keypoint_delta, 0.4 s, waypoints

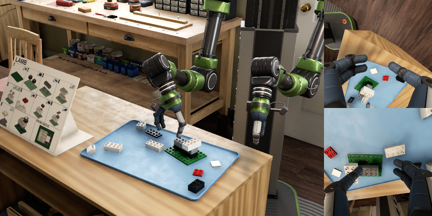R 24 727 1332, -2 100 1, -72 -2 70, 70, tips 0 -44 146, 12 43 147, -12 43 147. L 307 693 1197, 0 100 0, -30 0 -95, 42, tips 0 30 130, 12 -29 131, -12 -29 131. Base. Camera 827, 0 43 90, 100 1 0

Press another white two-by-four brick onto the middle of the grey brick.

R438542529516497503494501491t500500500i500500500m500501500 L500500500t500500500i500500500m500500500 B500500500
